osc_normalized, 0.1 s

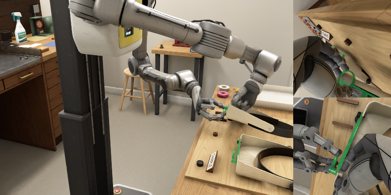R 512 41 973, -45 -82 -35, -3 41 -91, 6, tips 17 35 122, 18 67 125, 7 47 74, -11 44 66. L 481 58 948, 99 -10 -10, 13 93 35, 29, tips 15 -27 134, 27 -73 135, 8 -71 135, -11 -47 60. Base. Camera 571 -1009 1466, -33 85 -40, 93 36 0

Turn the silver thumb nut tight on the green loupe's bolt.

[0.000, 0.000, 0.000, 0.000, 0.000, 0.000, 0.87, 0.000, 0.000, 0.000, 0.000, 0.000, 0.000, 0.000, 0.000, 0.000, 0.000, 0.000, 0.000, -0.001, -0.042, 0.004, -0.358, 0.041, 0.024, 0.74, 0.000, 0.000, 0.000, 0.000, 0.000, 0.000, 0.000, 0.000, 0.000, 0.000, 0.000, 0.000, 0.000, 0.000, 0.000]
